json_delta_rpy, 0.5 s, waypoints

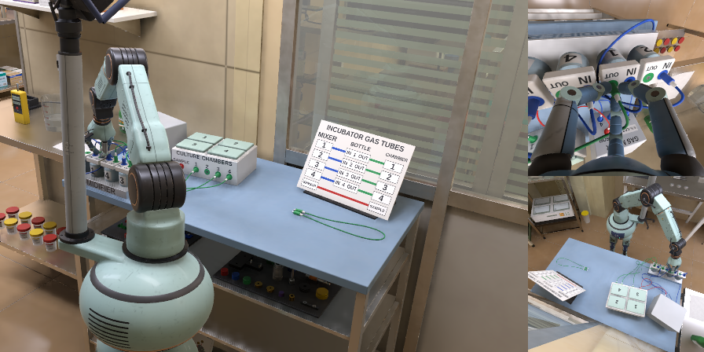R 427 543 124, 23 30 -93, 54 75 38, 12, tips 0 -16 145, 11 6 145, -12 7 145. Base. Camera -1013 -704 897, 84 35 -42, 41 -91 5

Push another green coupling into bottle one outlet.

{"arm": {"position": {"x": -0.8, "y": -0.9, "z": 6.2}, "grip": 0.21, "thumb": {"thumb_x": 0.0, "thumb_y": -6.4, "thumb_z": 1.8}, "index": {"index_x": 7.4, "index_y": 5.6, "index_z": 0.5}, "middle": {"middle_x": -9.2, "middle_y": 5.8, "middle_z": 1.4}}}
